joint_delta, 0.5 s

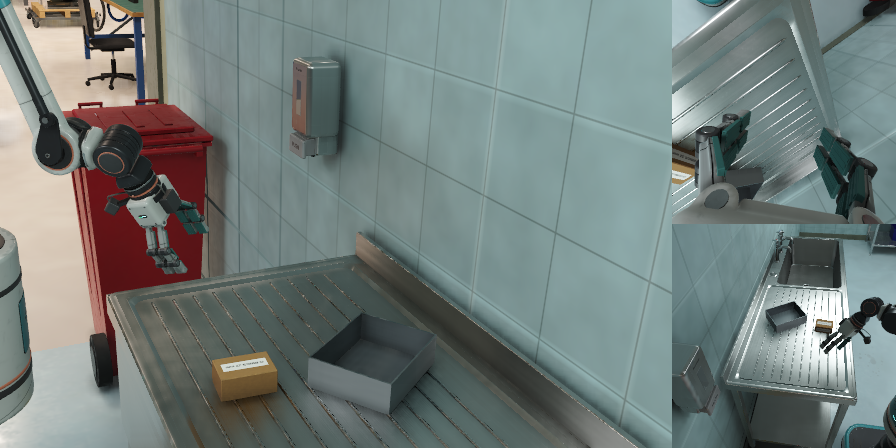R joints 33 15 158 22 69 8, 446 -165 157, 49 10 -87, 61 67 42, 97. Torso joints 218. Camera 86 -1537 760, 42 83 -36, 90 -44 4

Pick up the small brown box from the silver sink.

R629571479512519207500
